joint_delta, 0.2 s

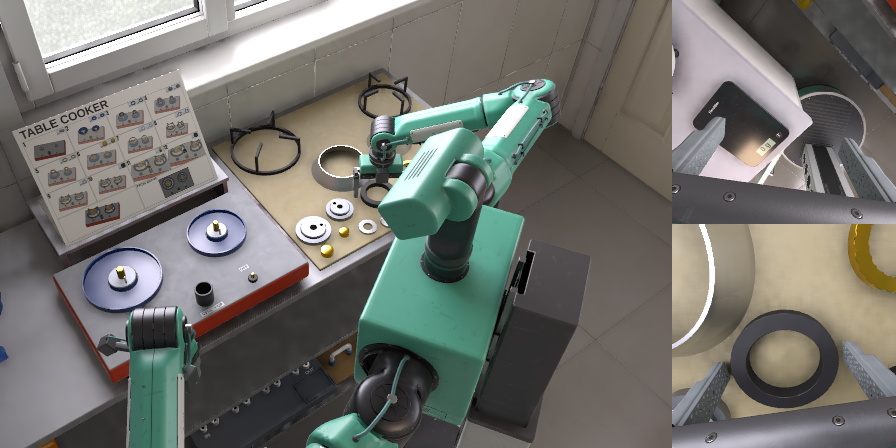R joints 99 105 -124 118 -105 68 -98, 323 -560 25, 0 0 -100, -91 -42 0, 110. L joints 101 70 -77 130 -72 105 -117, 406 310 322, 0 0 -100, 0 -100 0, 110. Torso joints 618. Base. Camera -18 764 1428, 22 -63 -75, -93 -36 3

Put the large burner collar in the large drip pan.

R500500500499501501503460 B500500500
